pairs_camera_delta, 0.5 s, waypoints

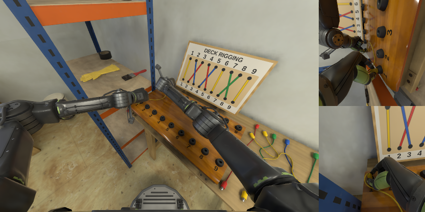R 44 -159 776, -31 2 95, 89 -34 30, 2, tips 16 36 124, 16 59 126, 7 45 63, -10 43 56, -22 42 51. L -118 -43 659, -29 -2 96, -92 27 -27, 1, tips 14 -36 123, 16 -60 126, 7 -45 63, -10 -43 56, -22 -42 51. Base. Head 0 46. Camera 526, 0 -70 -72

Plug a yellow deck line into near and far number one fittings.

R: position x=-1 y=+1 z=+2 rotation rx=-0.3 ry=-0.4 rz=-0.3 grip=-2 thumb thumb_x=+1 thumb_y=+10 thumb_z=-3 index index_x=+2 index_y=-11 index_z=-4 middle middle_x=+0 middle_y=+0 middle_z=+0 ring ring_x=+0 ring_y=+0 ring_z=+0 little little_x=+0 little_y=+0 little_z=+0 | L: position x=+0 y=+0 z=-2 rotation rx=-1.5 ry=-1.4 rz=+0.0 grip=-1 thumb thumb_x=+5 thumb_y=-32 thumb_z=-16 index index_x=+8 index_y=+38 index_z=-22 ring ring_x=+0 ring_y=+0 ring_z=+0 little little_x=+1 little_y=+0 little_z=+0 | base forward=+0 left=+0 turn_left=+0.0
